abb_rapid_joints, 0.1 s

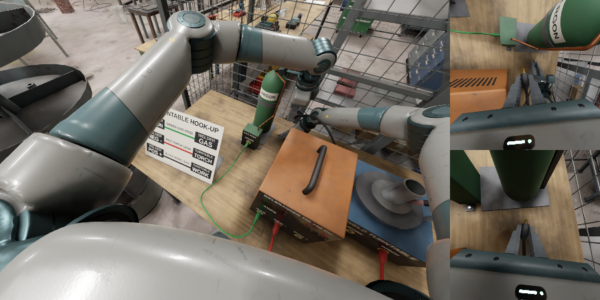R joints 85 26 -127 65 -59 29 -34, 769 -176 20, 24 36 -90, 84 -55 0, 21. L joints 98 -2 -102 74 91 -75 -22, 670 -141 259, 19 -6 -98, 97 -15 20, 20. Torso joints 813. Base. Head 14 55. Camera 128 15 707, 55 14 -82, 24 -97 0
T_ROB_R: MoveAbsJ [84.8,26.2,-126.6,65.5,-59.0,29.3,-34.2], vmax, fine, tool0;
T_ROB_R: g_MoveTo 20.6;
T_ROB_L: MoveAbsJ [98.1,-2.5,-101.5,73.7,90.9,-74.7,-22.3], vmax, fine, tool0;
T_ROB_L: g_MoveTo 20.5;
Set_torso [813.4];
Set_base [0.0,0.0,0.0];
Set_head [14.0,55.1];

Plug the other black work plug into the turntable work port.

T_ROB_R: MoveAbsJ [84.8,26.2,-126.6,65.5,-59.0,29.4,-34.2], vmax, fine, tool0;
T_ROB_R: g_MoveTo 0.6;
T_ROB_L: MoveAbsJ [98.1,-2.4,-101.5,73.8,90.9,-74.6,-22.3], vmax, fine, tool0;
T_ROB_L: g_MoveTo 0.4;
Set_base [0.0,0.1,0.0];
